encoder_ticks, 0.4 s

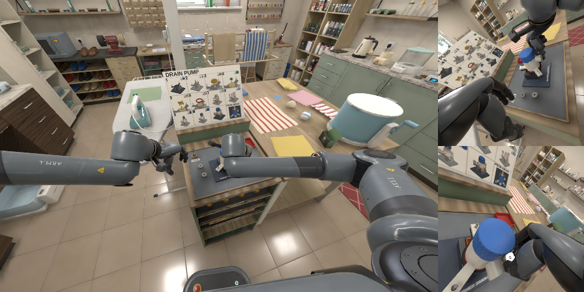R joints 54 54 -73 121 33 -100 119, 532 -144 102, 0 0 -100, 75 -66 0, 15, tips 17 31 123, 25 62 125, 6 63 124, -13 42 57. L joints 106 80 -126 136 39 -30 72, 491 114 162, 0 0 -100, -83 56 0, 54, tips 17 -12 124, 27 -82 125, 6 -82 125, -13 -40 66. Torso joints 703. Base. Head -6 46. Camera 132 -9 619, 70 -8 -71, -11 -99 0
2661,2660,1212,3424,2429,910,3399,15,17,31,123,25,62,125,6,63,124,-13,42,57,3252,2954,612,3594,2494,1710,2866,54,17,-12,124,27,-82,125,6,-82,125,-13,-40,66,703,0,0,2048,1976,2566

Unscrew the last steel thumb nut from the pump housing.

2648,2779,1191,3486,2377,1143,3167,0,19,54,114,24,50,119,6,52,120,-13,42,56,3253,2953,612,3595,2495,1709,2867,54,17,-12,124,27,-82,125,6,-82,125,-13,-40,67,703,0,0,2048,1974,2565
